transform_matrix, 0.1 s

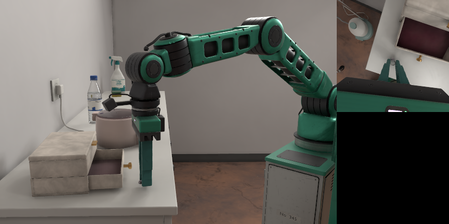R 424 717 25, 0 0 -100, 85 -53 0, 19. Camera -86 1178 349, 67 -71 -22, -73 -69 0
matrix: 0.531 0.848 0.003 0.424 0.848 -0.531 0.000 0.717 0.002 0.002 -1.000 0.025; gripper: 0.019

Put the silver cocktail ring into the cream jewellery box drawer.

matrix: 0.545 0.838 0.014 0.433 0.838 -0.546 0.012 0.719 0.018 0.005 -1.000 0.055; gripper: 0.000
